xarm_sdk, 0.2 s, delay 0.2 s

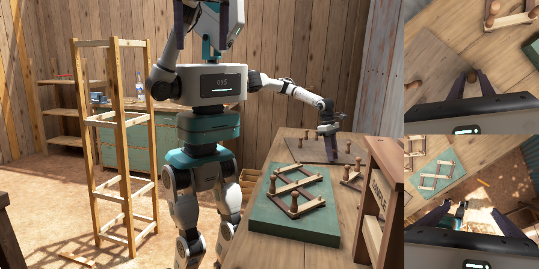R 405 -241 544, 0 0 -100, 0 -100 0, 128. L 331 534 33, 26 5 -97, 18 -98 0, 37. Base. Camera 1126 -659 515, -83 48 -27, 50 87 -1
right.set_servo_cartesian([405.4, -241.4, 543.6, 180.0, 0.0, 0.0])
right.set_gripper_position(850)
left.set_servo_cartesian([331.1, 533.6, 33.2, 180.0, -15.1, 10.1])
left.set_gripper_position(245)
base.move(0.0, 0.0, 0.0)

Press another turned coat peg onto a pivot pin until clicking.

right.set_servo_cartesian([405.3, -241.4, 543.6, 180.0, 0.0, 0.0])
left.set_servo_cartesian([331.1, 532.9, 40.0, 180.0, -15.2, 10.1])
left.set_gripper_position(0)
base.move(-0.1, 0.0, 0.0)
